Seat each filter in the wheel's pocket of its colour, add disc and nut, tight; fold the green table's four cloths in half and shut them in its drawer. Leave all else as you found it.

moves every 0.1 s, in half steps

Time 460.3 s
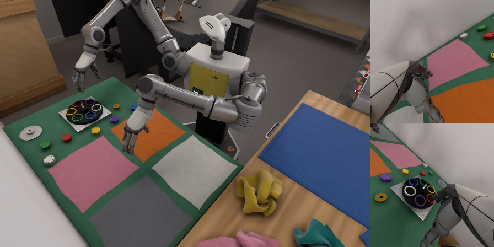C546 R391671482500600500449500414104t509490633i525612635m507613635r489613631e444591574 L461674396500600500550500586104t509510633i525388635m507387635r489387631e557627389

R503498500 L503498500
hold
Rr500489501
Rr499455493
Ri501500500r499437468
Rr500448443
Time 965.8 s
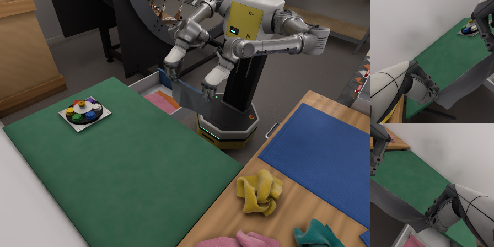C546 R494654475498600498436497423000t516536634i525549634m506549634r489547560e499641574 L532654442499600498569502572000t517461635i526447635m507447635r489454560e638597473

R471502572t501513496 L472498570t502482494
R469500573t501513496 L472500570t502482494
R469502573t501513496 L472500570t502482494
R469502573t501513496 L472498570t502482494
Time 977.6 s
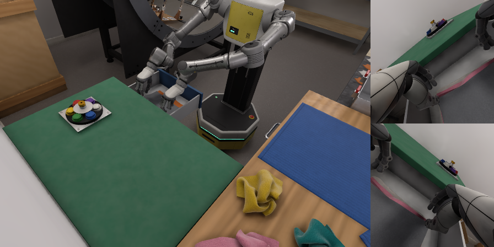C546 R450712520489598486436482425024t515531634i525571635m507571635r489543571e488682632 L486711485487598487569518570025t515470634i526429635m507429635r489457571e588625491

R523440525496500504500 L522444521501500499500
R525434526490500507500 L517440517503500497500
R529430528488500510500 L515438514504500496500
R533432529485500513500t500499500i500501500m500501500 L513434512504500496500
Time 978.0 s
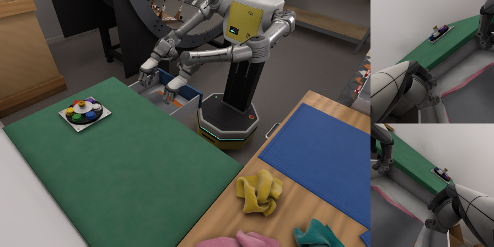C546 R455697525484597481437475426024t515531634i525571635m507571635r489543571e487682638 L490698490488599489569516570025t515470634i526429635m507429635r489457571e591616489

R540438533482500516500 L516436509503500494500
R550450537482502516500t500498500i500502500m500502500e514520541 L519438509504500496500t500501500i500499500m500499500
R560466538483502517500m500501500 L528444508504500496500
R568478539483500517500t500498500i500502500m500501500 L540450505504500496500
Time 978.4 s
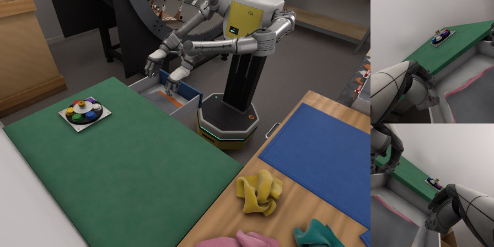C546 R464687532473591469440459431027t515529634i525572635m507573635r489543571e490686647 L494686492491599491570512571026t515470634i526428635m507429635r489457571e594608487

R573488539482500516500m500501500 L551460501504500496500t500503500i500497500m500497500
R575492540482500516500m500502500 L558468500504500496500t500501500i500499500m500499500
R575498540482500516500t500499500i500501500 L561474500504500496500t499504500i500496500m500496500
R575500540482500516500t500498500i500502500e562542545 L562476498504500496500t500501500i500499500m500499500
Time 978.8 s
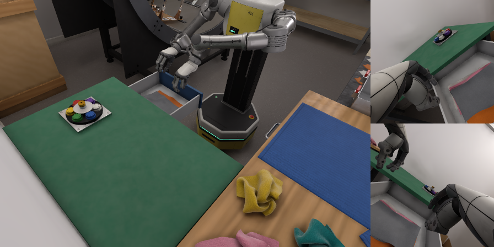C546 R476684539464584459445445437030t515528634i525574635m507574635r489543571e501696656 L504680492493600493570510571029t515472634i526426635m507427635r489457571e603602482

R573504539482502516500m500501500e566540546 L562476498504500496500t499504500i500496500m500496500
R576508536481500517500t500498500m500501500e572538546 L559476498504500496500t500501500i500499500m500499500
R576512536481500517500m500501500e579536550 L559476498504500496500t499504500i500496500m500496500
R574516535482500516500t500498500i500501500m500502500e583532552 L558476500504500496500t500501500i499500500m500499500
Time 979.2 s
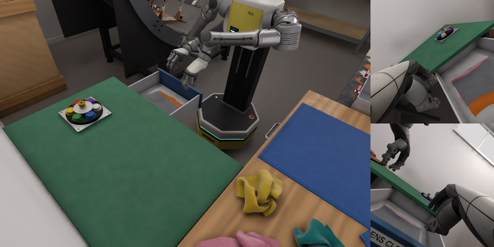C546 R491685547454573449452431445033t515526634i525575635m507575635r489543571e516704667 L516675492496600496570506571035t514475634i526423635m507423635r489457571e614597479

R576518533482500516500t500499500e583526552 L552478500t499504500i500497500m500496500
R574522532481500517500t500498500i500502500m500502500e582520553 L545482499503500497500t500501500i500499500m500499500
R572528532481500517500e578512555 L535486500503500497500t499504500i500496500m500496500
R569536529482500516500t500498500i500502500m500501500e566504552 L527488501503500497500t500501500i500499500m499500500
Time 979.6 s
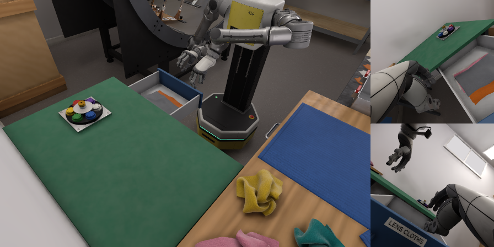C546 R507688555445558440462418457037t514524634i526577635m507578635r489543571e533708678 L527670492497600498570503571042t514478634i526420636m507420635r489457571e622594477

R559552523482500516500e542498543 L521490501t499504500i500496500m500497500
R546564516483500515500e516494532 L514494500500500497500t499506500i500494500m500494500
R530568509486498512500e496492518 Lt499507500i500493500m500492500
R516566504490498507500e490494507 L501498501i500495500
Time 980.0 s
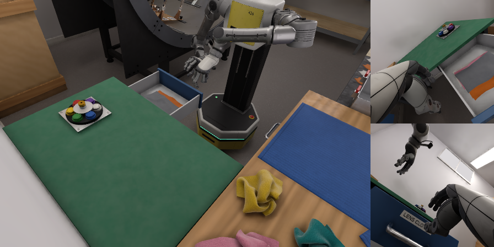C546 R516699558439544434470410468039t514523634i526579635m507578635r489543571e538707685 L530669492499600498570502571055t513484634i526414636m507414636r489457571e625593476

R507558501
R504548498
R504536498
R503528500
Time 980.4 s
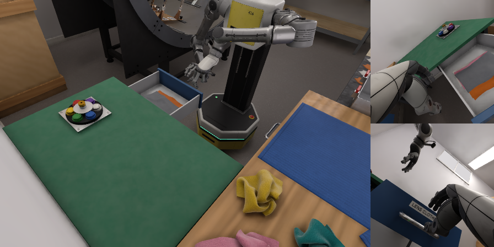C546 R517709558439542433472409470039t514523634i526579635m507578635r489543571e537707685 L530669492499600498570502571059t512486634i526412636m507411636r489457571e624593476

R504520501
R501512501
R501506501
hold
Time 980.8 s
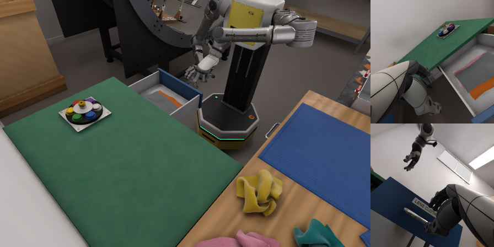C546 R517713558439542433471409469039t514523634i526579635m507578635r489543571e537707685 L530669492499600498570502571059t512486634i526412636m507411636r489457571e624593477

hold
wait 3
L500498503
R500500500
hold
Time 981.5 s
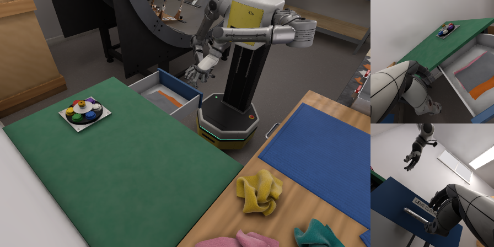C546 R517713558439542433471409469039t514523634i526579635m507578635r489543571e537707685 L530669492499600498570502571059t512486634i526412636m507411636r489457571e624593477

hold
hold
R497500497
R493504493t500502500i500498500m500499500
R484512485t500504500m500498500
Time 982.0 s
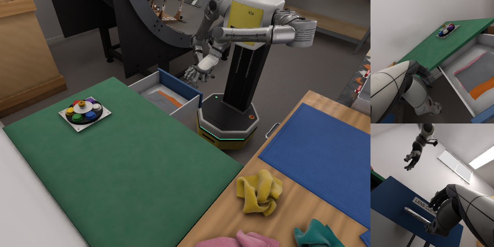C546 R516713557439542433471409469039t514523634i526578635m507578635r489543571e537707684 L530669492499600498570502571059t512486634i526412636m507411636r489457571e624593477

R480516478t501509499i500496500m500496499r500500498
R475520474t500502500i500498500m500497500r499500500
R478518474t500502500i500498500m500498500r500500501
R483514481t500510498i499494499m500494499r500500499
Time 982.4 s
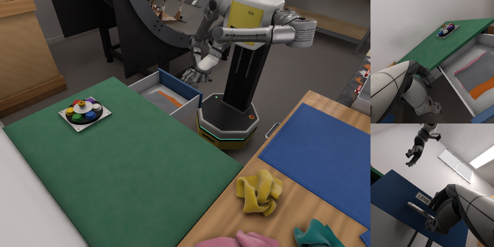C546 R512717553439542433472409469030t515529634i526575635m507575635r489543571e534708679 L530669492499600498570502571059t512486634i526412636m507411636r489457571e624593477

R490508488t500501500i500497500m500498500r500500501
R496504496t500504499i500497499m500497499r500500499
Rt500510497i500494498m499494498r500501498
Rt499499500i500501500m500500501r500500501
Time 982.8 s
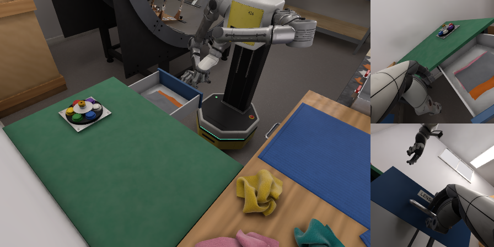C546 R510719550439542433471409469017t516535632i525569634m507569634r489544570e533708677 L530669492499600498570502571059t512486634i526412636m507411636r489457571e624592477

Rt499503500i500499500m500499500r500500499
Rt500510497i499495499m500496498r500500497
Rt502523492i499488497m499489495r500500497
Rt501520492m499490496r500500497
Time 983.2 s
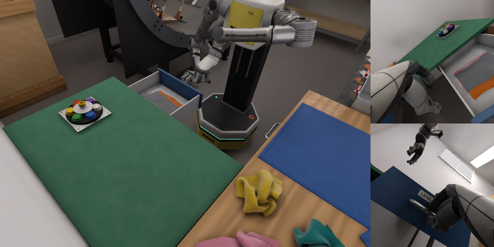C546 R510719550439542433471409469007t517540632i525564633m506564632r489544567e533708677 L530669492499600498570502571059t512486634i526412636m507411636r489457571e624593477

Rt501519493i499493498m500492498r500500497
Rt501519492i499493498
Rt501520492i499492498m500492498r500501497
Rt502522491m499492497r500501497
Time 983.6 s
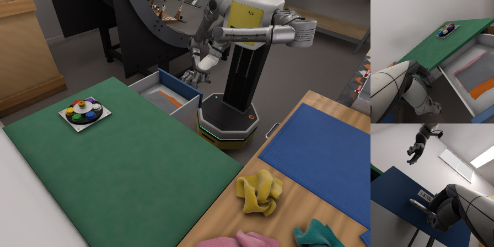C546 R510719550439542433471409469006t517540632i525562633m507563633r489544564e533708677 L530669492499600498570502571059t512486634i526412636m507411636r489457571e624592477

Rt502522491i499491497m499491496r500501497
Rt502523491m500491497r500501498
Rt502523491r500501498
R500498500t502523490r500501499
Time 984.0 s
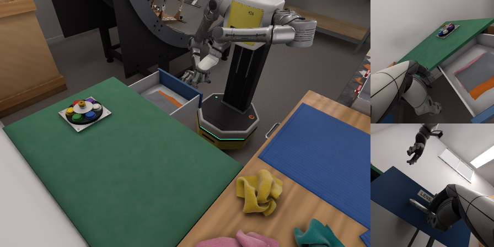C546 R510719551439542433471409469006t517540633i525562634m507562634r489546561e533708677 L530669492499600498570502571059t512486634i526412636m507411636r489457571e624592477

R497498494t502523490m499491496r500501499
R493496490t502523490
R487496485t502523490
R480496478t502523490
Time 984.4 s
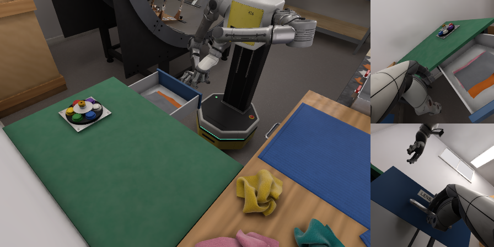C546 R508719548439542433471409469005t517540632i525562634m506562634r489547560e532708676 L530669492499600498570502571059t512486634i526412636m507411636r489457571e624593477

R474496470t502523490
R468496464t502523491
R464496460t502523490
R461496457t502523490
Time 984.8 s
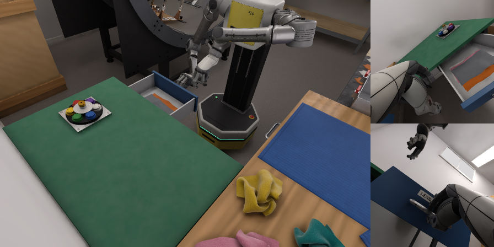C546 R502719542439542433471409469005t517540633i525562634m506562634r489547560e529709669 L529669492499600498570502571059t512486634i526412636m507411636r489457571e624592477

R458496454t502523490
R456496453t502523490
R456496453t502523490
R458496454t502523490
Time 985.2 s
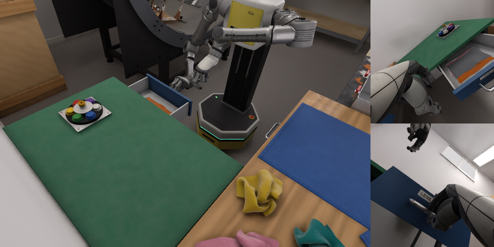C546 R492719531439542433471409469005t517540633i525562634m506562634r489547560e524708660 L530669492499600498570502571059t512486634i526412636m507411636r489457571e624592477

R458494454t502523490
R458494454t502523490
R458494454t502523490
R458494454t503523490
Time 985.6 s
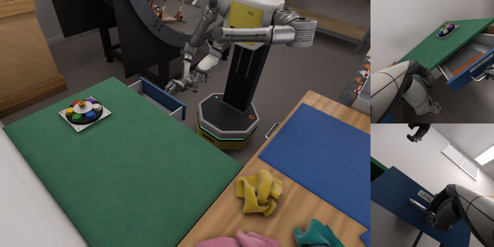C546 R483719521439542433472409469005t517540633i525562633m506562633r489547560e519707650 L530669492499600498570502571059t512486634i526412636m507411636r489457571e624592477

R458494454t503523490
R458494454t503523490
R458494454t503524490
R459494456t503524490i498493498
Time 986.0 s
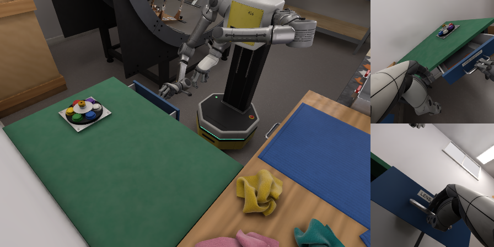C546 R475719511439542433471409469005t517540633i525561633m506562633r489547560e514704640 L530669492499600498570502571059t512486634i526412636m507411636r489457571e624592477

R459494456t503524490
R459494456t503524490
R458494457t503524490
R461494460t503524490
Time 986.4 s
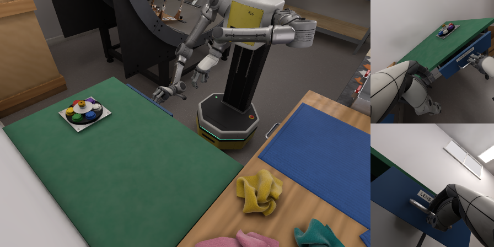C546 R467719503439542433472409469005t517540633i524561634m506562633r489547560e510700629 L530669492499600498570502571059t512486634i526412636m507411636r489457571e624592477

R467494466t503524490
R472494471t503524490
R477494478t503524490
R484494485t503524490 L501498501
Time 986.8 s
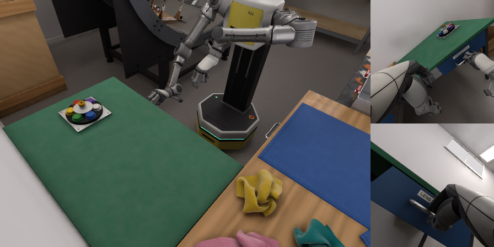C546 R461719496439542433472409469006t517540633i524561634m506562633r489547560e508695621 L530669492499600498570502571059t512486634i526412636m507411636r489457571e624592477

R490494490t503524490m500491495
R493494496t503524490
R497494500t503524490
Rt503524490
Rt503524490
Rt503524490
Rt503524490
Rt503524490
Rt501513496i500497499m499496498
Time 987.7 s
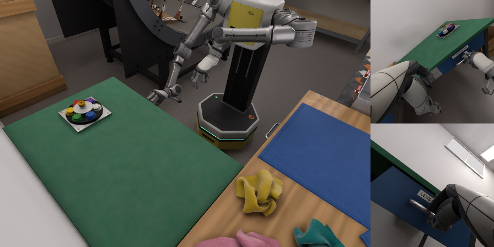C546 R459719494439542433471409469005t517540633i524561634m507561633r489547560e507694618 L530669492499600498570502571059t512486634i526412636m507411636r489457571e624592477

Rt500499500i500499500m500499500
Ri500501500m500501500
hold
Rt500501499i500502500m500502500
Ri500502500m500502500
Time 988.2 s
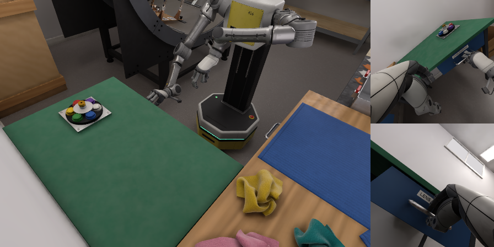C546 R459718494439542433471409469010t516536633i524562634m507563633r489547560e507694618 L530669492499600498570502571059t512486634i526412636m507411636r489457571e624592477

Rt500497499i500505500m500505500r500500501
Rt499491500i501510501m500510501r500498505
Rt498487501i501512502m500511502r500497507
Rt499492501i501508501r500497507
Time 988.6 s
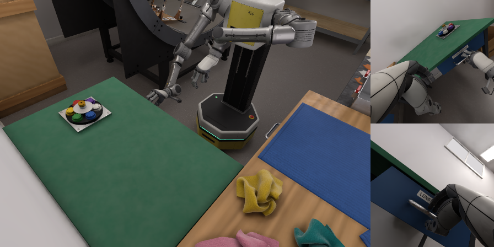C546 R459718495439542433471409469032t515526633i525574635m507574635r489544566e507694618 L530669492499600498570502571059t512486634i526412636m507411636r489457571e624592477

Ri501504500m500504501r500499506
hold
Ri500501500
Rr500500501
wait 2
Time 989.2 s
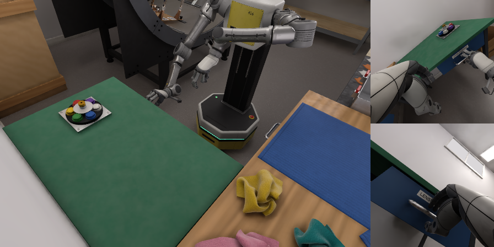C546 R459718495439542433471409469035t514525634i525576635m507576635r489543571e507694618 L530669492499600498570502571059t512486634i526412636m507411636r489457571e624592477

R506494506 Lt500503500i500498500m500498500
R510492510 Lt499506500i500494500m500494500
R515488517 Lt499509500i500491500m500491500
R520484525t500498500i500503500m500503500 Lt498510499i500489500m500490500
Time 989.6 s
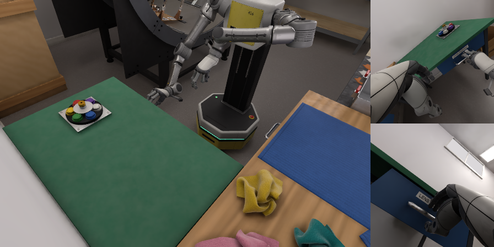C546 R461717497439542433471409469035t514525634i525576635m507576635r489543571e508695621 L530669492499600498570502571074t511494634i526404636m507404636r489457571e624592477

R528480532 Lt498511499i500489500m500490500
R534476537 Lt498511500i500490500m500489500
R535474542t499495500i500504500m500504500 Lt498511500i500491500m500489500
R535476544t500498500i500502500m500502500 Lt499507499i500496500m500492500
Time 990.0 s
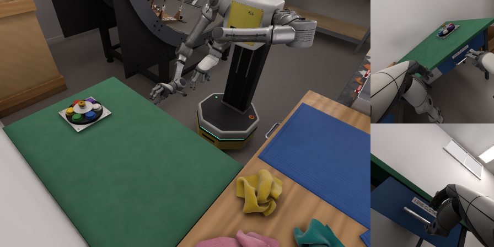C546 R467713503439543433471410469042t514522634i526580635m507580635r489543571e510700631 L530669492499600498570502571099t509507634i526391636m507391636r489457571e624592477

R532478544t499495500i500504500m500505500 Li500496499
R531480546t500498500i500501500m500502500
R531480546t499495500i500504500m500505500
R531480546t500499500i500502500m500501500
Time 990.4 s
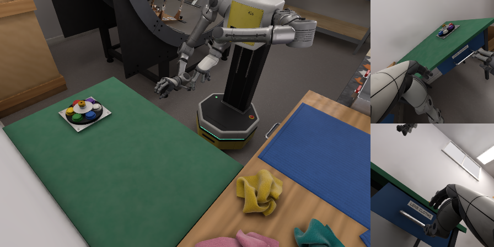C546 R473709513439543433471410469050t513518634i526583635m507584635r489543571e513703641 L530669492499600498570502571104t509510633i526388635m507388636r489457571e624592477

R531480546t499496500i500505500m500504500
R531482546t500499500i500502500m500501500
R531480546t499496500i500504500m500504500
R529480544t500499500i500501500m500501500
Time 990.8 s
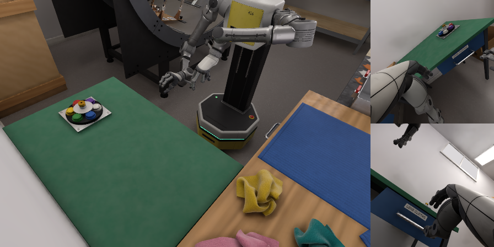C546 R480705522439543433471410469056t513515634i526587635m507587635r489543571e517706651 L530669492499600498570502571104t509510633i526387635m507388636r489457571e624592477

R525484540t499496500i500504500m500504500
R522486532t500499500i500501500m500501500
R516490524t499496500i500504500m500504500
R510492515t499493500i500506500m499506500
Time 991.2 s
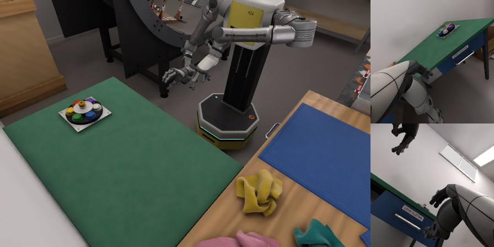C546 R484702530439542433471409469064t512511634i526591635m507591635r489543571e520707658 L530669492499600498570502571104t509510633i526387635m507388636r489457571e624592477

Rt498490500i500509500m499510500
Rt498489500i500510500m500511500
R501498501t498489500i500511500m500511500
Rt498490500i500509501m500510500
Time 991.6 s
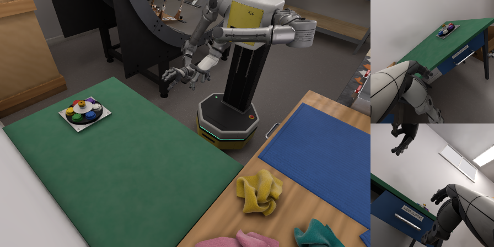C546 R485702530439542433471409469092t510497634i526605635m507605635r489543571e520707659 L529669492499600498570502571104t509510633i526387635m507388636r489457571e624592477

Rt499491499i500507500m500509500
Ri500505499m500506500
hold
hold
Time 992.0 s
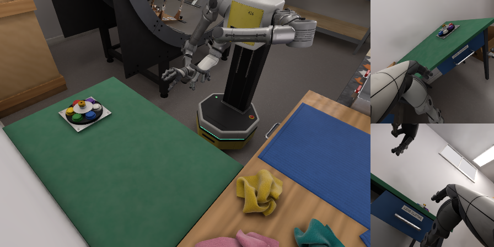C546 R485702530439542433471409469104t509490633i526609636m507612635r489543571e520707659 L529669492499600498570502571104t509510633i526387635m507388636r489457571e624592477

hold
hold
hold
hold
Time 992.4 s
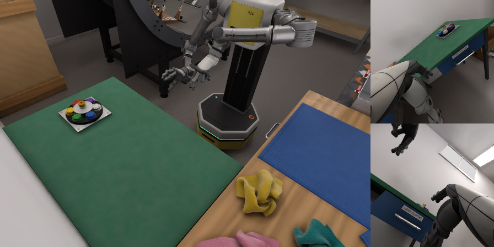C546 R485702530439542433471409469104t509490633i526609636m507612635r489543571e520707659 L529669492499600498570502571104t509510633i526387635m507388636r489457571e624592477

hold
hold
hold
hold
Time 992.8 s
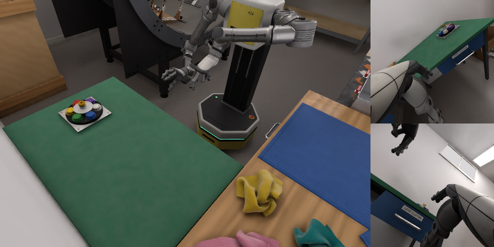C546 R485702530439542433471409469104t509490633i526609636m507612635r489543571e520707659 L529669492499600498570502571104t509510633i526387635m507388636r489457571e624592477

done
